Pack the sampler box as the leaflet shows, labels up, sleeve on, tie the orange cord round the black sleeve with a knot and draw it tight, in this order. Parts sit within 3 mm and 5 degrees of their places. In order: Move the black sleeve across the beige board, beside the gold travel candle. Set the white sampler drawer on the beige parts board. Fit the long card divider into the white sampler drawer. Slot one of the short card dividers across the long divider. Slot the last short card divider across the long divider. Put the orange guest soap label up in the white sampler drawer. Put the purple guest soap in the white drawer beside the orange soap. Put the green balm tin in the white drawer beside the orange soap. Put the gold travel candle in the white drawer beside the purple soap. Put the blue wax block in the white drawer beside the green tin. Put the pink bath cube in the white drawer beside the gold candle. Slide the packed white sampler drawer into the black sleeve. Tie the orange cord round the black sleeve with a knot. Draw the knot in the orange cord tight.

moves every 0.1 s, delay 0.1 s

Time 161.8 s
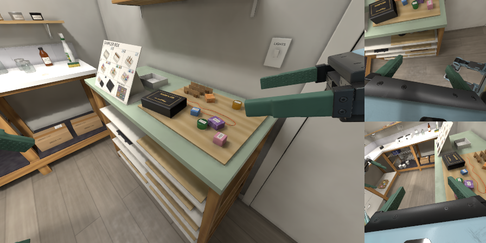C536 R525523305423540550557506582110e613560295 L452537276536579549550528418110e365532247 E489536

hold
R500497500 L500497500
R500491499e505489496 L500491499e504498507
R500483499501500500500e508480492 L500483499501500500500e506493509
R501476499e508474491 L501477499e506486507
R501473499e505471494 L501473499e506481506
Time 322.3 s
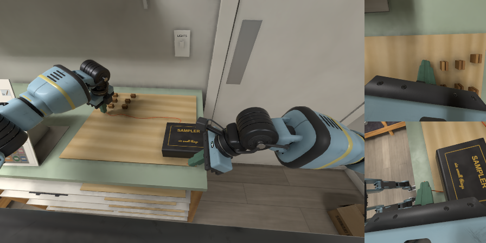C547 R503601304441581504507500600000e610567285 L401612378472595513542500591000e387560299 E504547

L503500509500545501500
L505500508500546500500
L506499506501547500500
L508498505501547499500
L509498505500546499500
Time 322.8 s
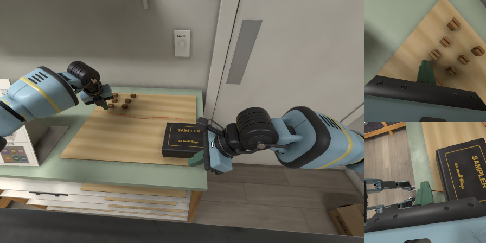C547 R503601304441581504507500600000e610567285 L404611382490594531596501527000e379560294 E504547

L510498505501546500500
L514498503501547500500
L518498501500547500500
L522498500500546499500
L526498498500546499500
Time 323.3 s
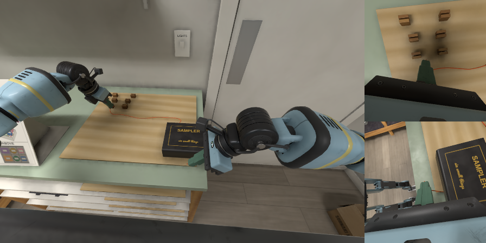C547 R503601304441581504507500600000e610567285 L412610384519594528583500444000e382560296 E504547

L530498496500541500500
L536497495500535500500
L543498493500526500500
L550498491500519500500
L554497491500515500500
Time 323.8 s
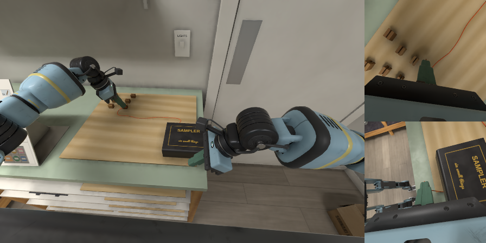C547 R503601304441581504507500600000e610567285 L431609381532594511532500405000e392561303 E504547

L554496491500512500500
L554496490500508500500
L554495490
L553494490500498500500
L554493489500495500500
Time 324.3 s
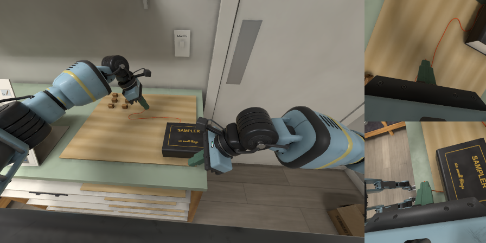C547 R503601304441581504507500600000e610567285 L461607376533594506518500402000e404561308 E504547

L552494489500494500500
L549494490500494499500
L539495492500496499500
L526497495500497500500e515494505
L513498498
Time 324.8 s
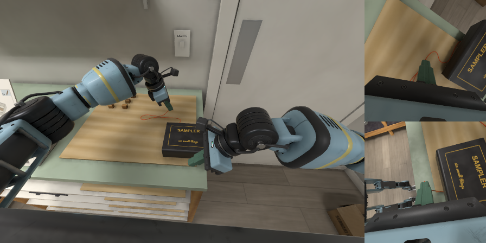C547 R503601304441581504507500600000e610567285 L486604371533594509527500404000e415559312 E504547

hold
hold
hold
hold
L502497493500502499500
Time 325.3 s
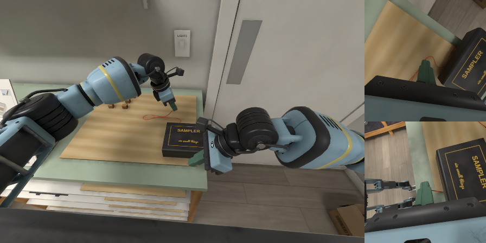C547 R503601304441581504507500600000e610567285 L488603371533594509528500404000e416559312 E504547

L505492485500504499500
L509487474501507498500
L512484465501510498500
L511489460500512498500
L511495460500514498500
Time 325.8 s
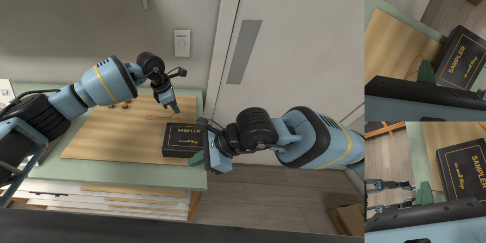C547 R503601304441581504507500600000e610567285 L492597358536593506516500401000e410559311 E504547

L511502462500514499500
L512506465499513500500
L515508472499509500500
L520508479500505500500
L523507486500502501500
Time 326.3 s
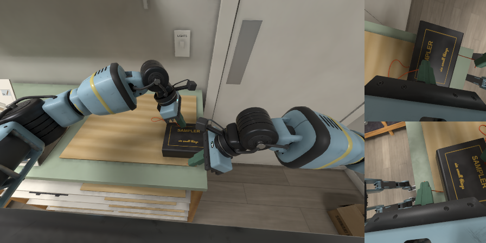C547 R503601304441581504507500600000e610567285 L499599340538593498494500400000e411562310 E504547

L523506492499501502500
L523504496
L521503497500500501500
L516502498501500501500
L511502499501500501526
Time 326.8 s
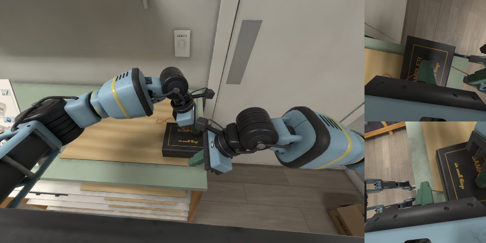C547 R503601304441581504507500600000e610567285 L511602337535594497493500400000e421562312 E504547

L505501500
hold
hold
L500499500
L501497500499500495500
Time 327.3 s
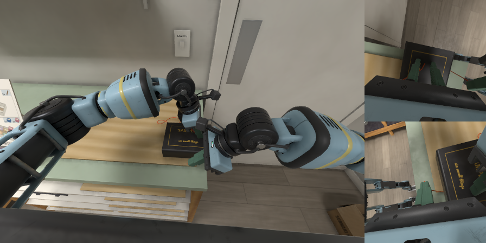C547 R503601304441581504507500600000e610567285 L513602337534594498493500400026e423562313 E504547

L502494500499500488500
L503490499498500480500
L505485498498500472500
L507483498497500468500
L509482499497500467500
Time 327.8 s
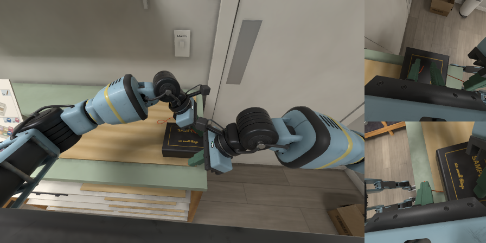C547 R503601304441581504507500600000e610567285 L515597336564577495493500400026e410573307 E504547

L510482499498500468500
L510482499498500468500
L510483499497500468500
L509484500497500470500
L506487500498499477500
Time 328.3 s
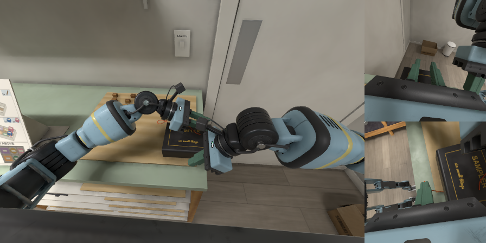C547 R503601304441581504507500600000e610567285 L520588336596528493493500400026e408593295 E504547

L504491500499499485500
L502495500500500492500
hold
hold
hold
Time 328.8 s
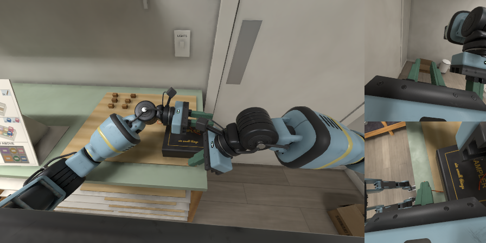C547 R503601304441581504507500600000e610567285 L522585336599509493493500400026e410599291 E504547

R500492501500500501500
R500482501
R500469502500500502500
R500460504500500504500
R501457509501500504500
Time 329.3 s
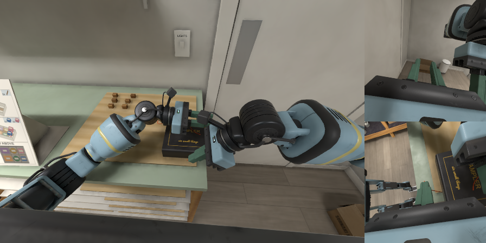C547 R503591305439579504507500600000e610562286 L522585336599509493493500400026e411599291 E504547

R502461514500500503500
R502470525500499502500
R503481536500500501500
R504489544e491493508
R504494547500502500500e489494509
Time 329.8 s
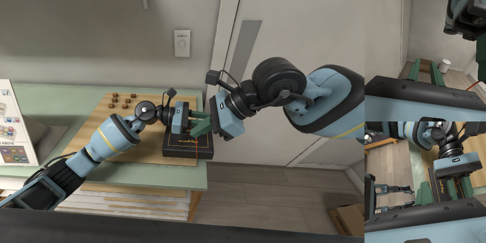C547 R505575318436577504507500600000e607556289 L522585336599509493493500400026e411599291 E504547

R503497548500503500500e487496510
R503500549501505500500
R503502549501508501500
R503502550501512501500
R504503550501516501500
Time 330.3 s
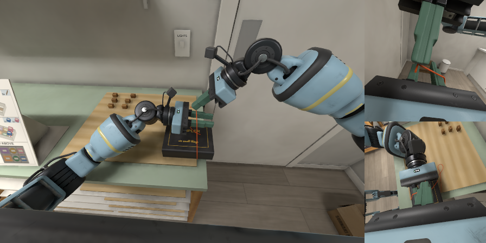C547 R506575344436576510517501599000e599555295 L522584335599509493493500400026e410599291 E504547

R504504550501519501500
R504506551501520501500
R505507549501519501500
R506511535502515503500
R508515518503509504500
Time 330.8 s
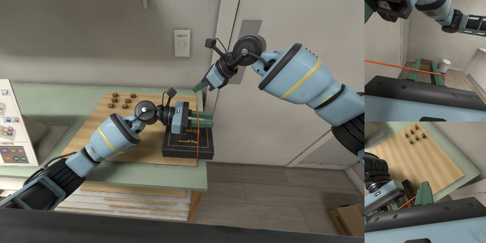C547 R509578371441575531548501588000e592554298 L522584335599509493493500400026e411599291 E504547

R511521494503500505500
R511522474504492507500
R512524464504487508500
R512523460504484509500
R512522459504484510500
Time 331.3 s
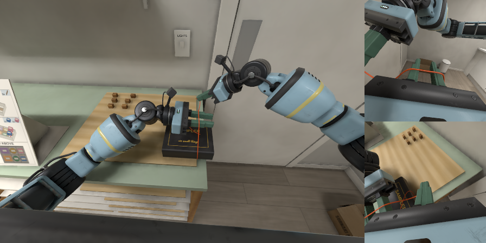C547 R514589362430565530539500592000e605568288 L522584335599509493493500400026e410599291 E504547

R511520459503485509500
R507514456502485507500
R503508453501485505500e517509478
R500504451500488502500e517502480
R498501451500491501500e517500480
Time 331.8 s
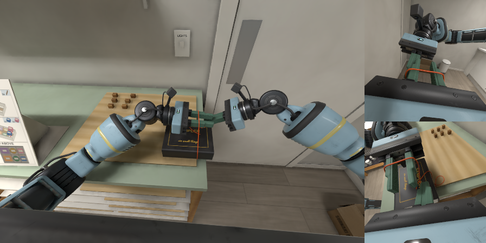C547 R518597338417554511513500599000e617576274 L522585336599509493493500400026e410599291 E504547

R498496453499495502500 L500501500
R498491458499498503500
R498489469500499503500
R498490480500499503500
R498495490
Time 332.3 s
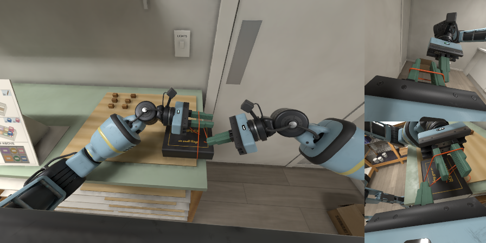C547 R517593317414551506507499600000e624575265 L522585336599509493493500400026e411599291 E504547

hold
hold
hold
hold
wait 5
L500502500500501503500
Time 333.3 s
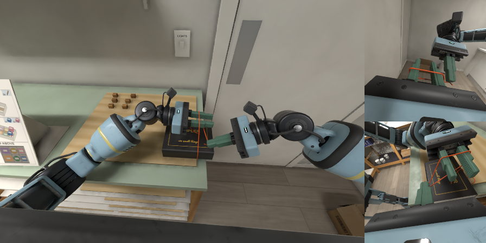C547 R517593315414550506507500600000e624575265 L522585336599509493493500400026e411599291 E504547

R501500501 L500504501501503506500
R501500503 L500507502502506510500
R500500503 L500510502502507513500
R500500503 L499511502502508516500
R500501503 L498511502503508517500
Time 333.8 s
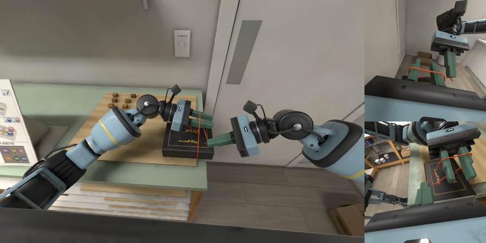C547 R517593316414550506507500600000e624575265 L522588336596525485484501401026e412591298 E504547

R500501503 L497511503504508517500
R500500502 L496513503504508518500
R500500502 L495513503505508518500
R499500502 L493513503506509518500
R499500502 L492511503507508519500
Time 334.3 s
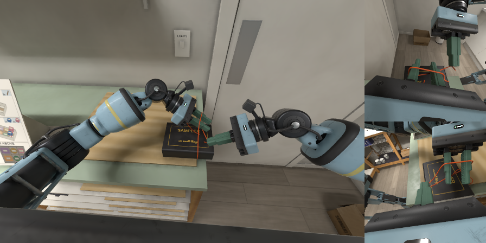C547 R517593318414550506507500600000e623575266 L519595338579556475469500405026e417578306 E504547

R499499502 L492509502507506519500
R499499501 L492507502507505518500
R499499501 L492506502507505518500
R498499501 L492505502508504517500
R498499501 L493504502507503515500
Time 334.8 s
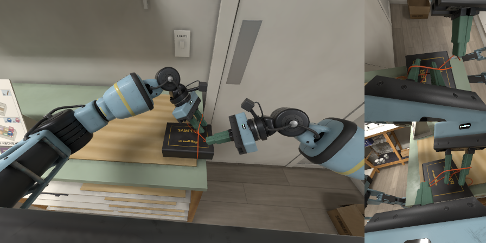C547 R516592319414550506507500600000e623575267 L515599339553582476459500409026e423567312 E504547

R497499500 L493503501506502513500
R496499500 L494502501505501511500
R495499500 L495502500505501510500
R496499500 L496502501504500508500
R497499500 L497502501503500506500
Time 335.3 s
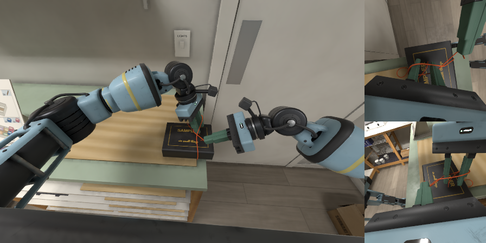C547 R514592319414550506507500600000e621575268 L512600339533593484456500410026e427560313 E504547

R498499500 L498501500502500504500
hold
hold
hold
L499501499500503500500
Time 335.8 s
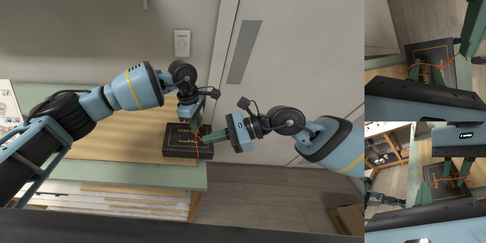C547 R514592319414550506507500600000e621575269 L511601340528595486456500410026e427559314 E504547

L498502498500505500500
L498503498500506500500
L497503498500506500500
hold
hold
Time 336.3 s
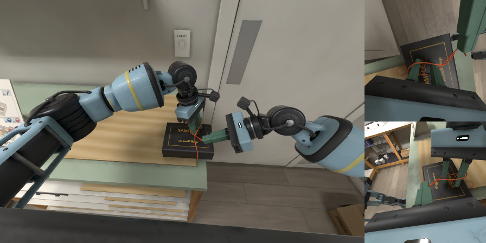C547 R514592319414550506507500600000e621575269 L510602339527595484448500414026e427560313 E504547

hold
L500501500
L500503500
L500504500
L500505500
L499505499
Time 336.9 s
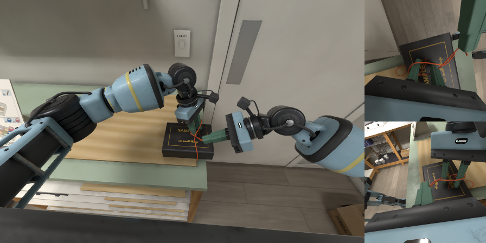C547 R514592319414550506507500600000e621575269 L510604339527595484448500414026e427561313 E504547

L499505499
L500500500
hold
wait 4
L500500500500500500474
hold
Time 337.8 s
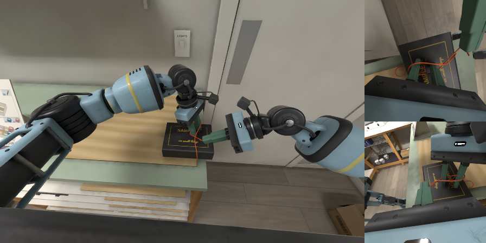C547 R514592319414550506507500600000e621575269 L510604338527595484448500414022e427561313 E504547

L500501500
hold
hold
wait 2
R501501500 L499497500
R501502499500500499500 L498493500
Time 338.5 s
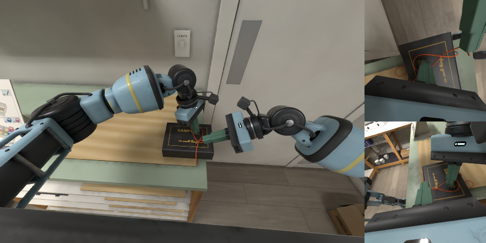C547 R514592319414550506507500600000e621576269 L510604338527595484448500414000e427561313 E504547

R502504498500500498500 L497488500500498500500
R503505497500500497500 L496484498499495499500
R504506496500500497500 L495483496498490496500
R504506496500500497500 L494484495497486494500
R504506496499500497500 L495489495497487494500
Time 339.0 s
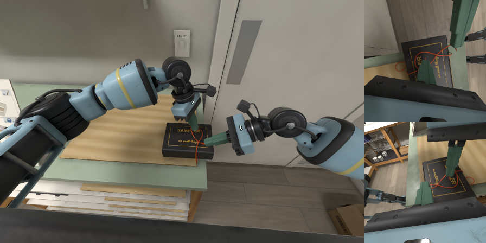C547 R516595317416554506507500600000e622575268 L507596337534593486461500408000e421559313 E504547

R504505497500500497500 L496492497498490496500
R504505498500500497500 L498497498499495498500
L500499500
R501502500 L501500500500500500500
R500501500
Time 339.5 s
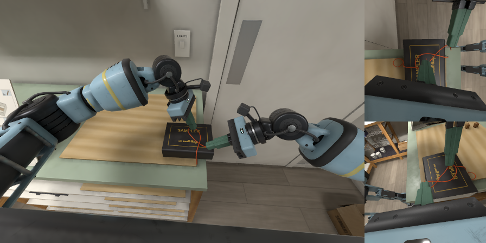C547 R517597316418557505507500600000e623574267 L507594336538591488470500405000e417560312 E504547

hold
hold
R505500504500500498500 L496499499500497499500
R510500510500500496500 L492498497500493498500
R516500519500501494500 L486497495499489496500
R519501526499501492500 L481497492499486495500
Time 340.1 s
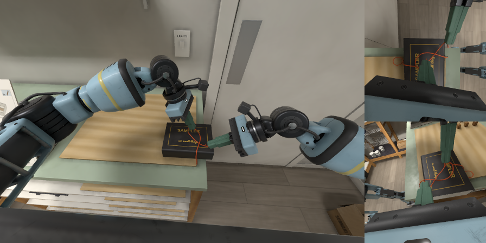C547 R520597319420560506507500600000e623572268 L504593335541591490476500403000e411561311 E504547

R518501532499502491500 L481499489499488495500
R515503536499503491500 L484501486499491496500
R514504537499504491500 L487504482499495496500
R514505538499506491500 L490506479499498496500
R515506537499509492500 L493508478499500496500
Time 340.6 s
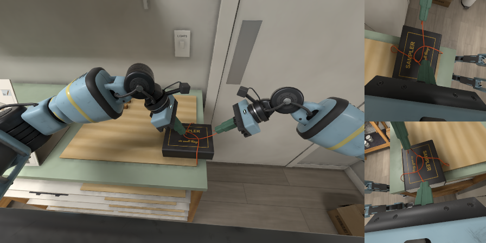C547 R529598337432573508512500599000e617569277 L495594328550587497493500400000e397565304 E504547

R517507536499512493500 L495508477499501496500
R519508534499513493500 L499509477500500497500
R520507532499513494500 L502510477500500497500
R516506525499511495500 L504511477499500497500
R510504517499508496500 L504510479499500497500
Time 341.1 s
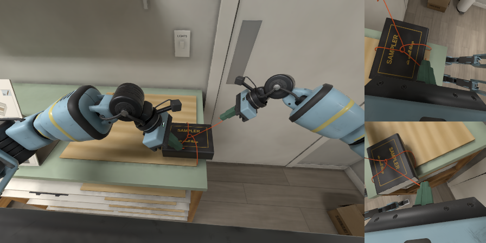C547 R539602356444581520533500594000e613566283 L495599315555583496493500400000e391570299 E504547

R504502509 L503508483
L501505488500500499500
R501500500 L501502494
hold
hold
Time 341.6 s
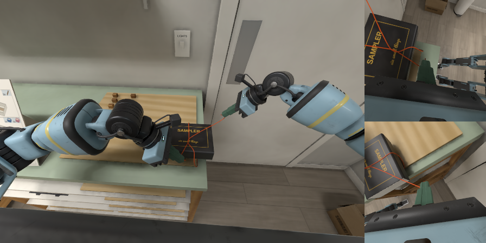C547 R541603359447582522538500592000e612566283 L496602309557582496493500400000e390573298 E504547

hold
hold
hold
R503500503500502500500 L498500498
R506500507500503500500 L496500496
R508500510500504500500e500496501 L495500495
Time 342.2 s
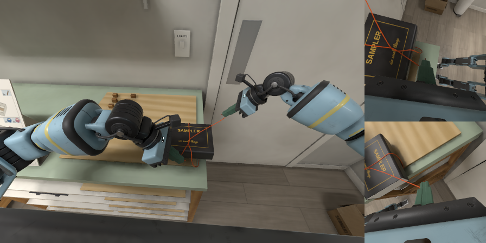C547 R542603360448582523540500592000e612566283 L495602308557582496493500400000e389573297 E504547

R508500511500504501500e500496501 L494500494
R509500510500504501500 L494500494
R507501508500503500500 L496500495
R504500505 L498500497
R501500501500501500500
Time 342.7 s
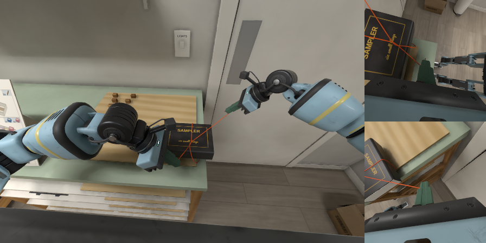C547 R546603365449582526545500589000e612564284 L493602305557582496493500400000e387572295 E504547

hold
hold
hold
R501500502 L499500499
R502500503500501500500 L498500498
R503500504500502500500 L498500497
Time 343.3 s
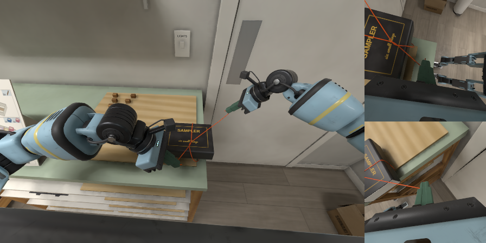C547 R546603366449582526547500589000e612564284 L492602305557582496493500400000e386572295 E504547

R503500504 L498500497
R503500504500502500500 L497500497
R503500504 L497500497500501500500
R503500504500501500500 L498500497
R503500504500501500500 L498500497
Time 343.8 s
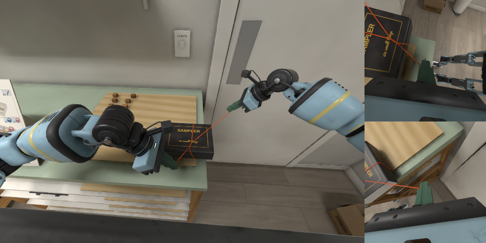C547 R548603368450582528549501587000e611564285 L491602303557582496492500400000e385572294 E504547

R503500504501502500500 L497500497
R503499504501502499500 L497500497
R504500504500502499500 L497500496
R504500504 L497500496
R499500499500500500500 L501500500
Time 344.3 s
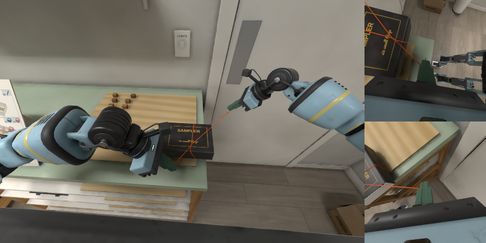C547 R549603369451582529551500586000e611564285 L490602302558582497493501400000e383572293 E504547

R499499498
hold
hold
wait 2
R503500500500501500500 L500500498
R505500501 L501500496499499500500
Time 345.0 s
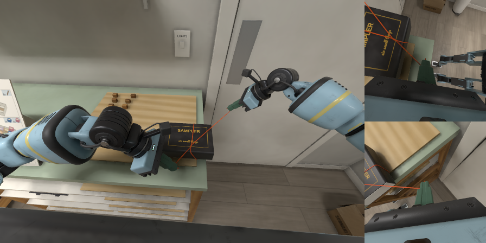C547 R549603369451582529551500586000e611564285 L490602302557582496492500400000e384572293 E504547

R505500501 L501501496
R505500502501501499500
hold
R503500501
hold
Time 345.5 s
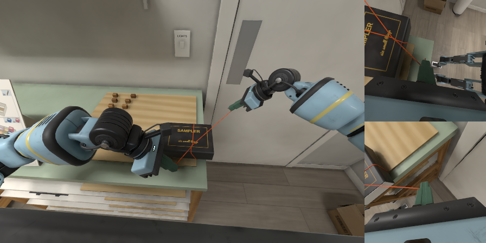C547 R550603369451582530552500585000e612564284 L491602302558582496494500400000e384573293 E504547

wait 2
R502502501500500500500 L499503498
R502506501 L499507498499501501500
R502512500 L500512498
R501516500 L501516499
R500518499501500499500 L501518501
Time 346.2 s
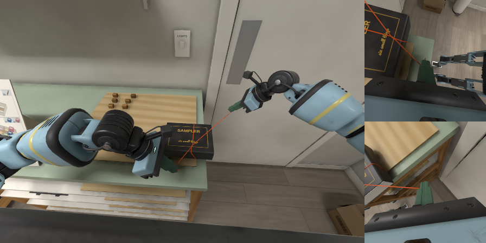C547 R550607369451582529552501585000e611566284 L491606302557582496493500400000e385575293 E504547

R499518498 L501519501
R499516498 L502516501
R500511499500500500516 L501511500499500501516
R501506500 L500506499
R501502500
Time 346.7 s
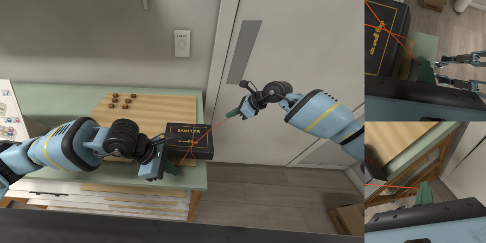C547 R550614368451582530552500586009e611569283 L492613303557582496493500400006e386578292 E504547

hold
L500499500
R500494500 L500494500
R501486501 L499486499
R501476502 L498476498
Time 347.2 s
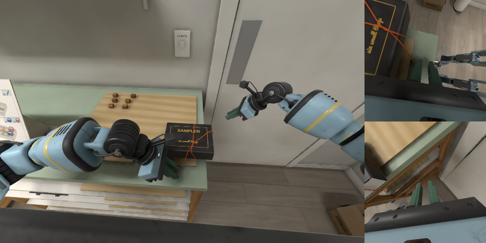C547 R550612368451582530552500586016e611568283 L492611302557582495493499400016e386577292 E504547

R502469502 L497469497
R504461504 L496462496
R506456506 L495457494e498475509
R506453508 L494454493
R506454508 L493455493
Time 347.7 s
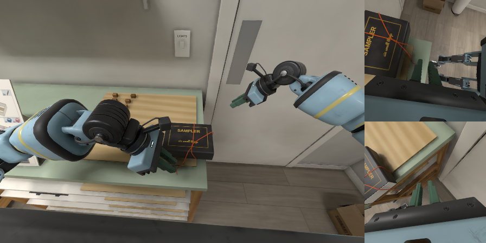C547 R552592370451582530552500586016e611559286 L490591300557582495493499400016e385566296 E504547

R506462507 L494463493
R504474505 L496474495
R502487503 L499487498
L500496500
L500500500
